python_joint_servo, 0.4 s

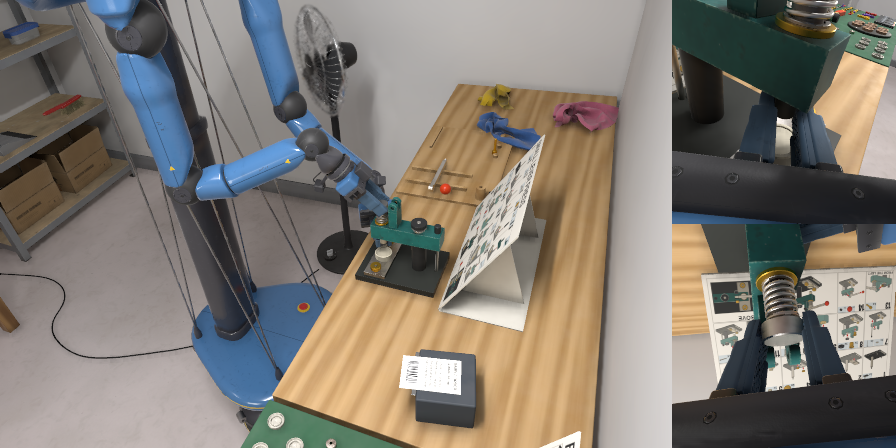R joints -26 -6 116 -7 -69 11, 499 -40 975, 64 18 -75, -26 97 1, 33. L joints -11 2 59 104 -51 59, 497 -35 860, 49 -86 -13, -87 -49 0, 18. Torso joints 770. Base. Camera 884 -978 1717, -38 69 -61, 91 41 -10
right.servo_j([-0.454, -0.112, 2.029, -0.128, -1.199, 0.200])
right.gripper.move(0.033)
left.servo_j([-0.188, 0.041, 1.033, 1.820, -0.892, 1.030])
left.gripper.move(0.018)
torso.move(0.770)
base.move(0.000, 0.000, 0.000)

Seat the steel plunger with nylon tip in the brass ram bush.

right.servo_j([-0.455, -0.113, 2.013, -0.131, -1.192, 0.200])
right.gripper.move(0.000)
left.servo_j([-0.187, 0.054, 0.998, 1.848, -0.907, 0.996])
left.gripper.move(0.000)
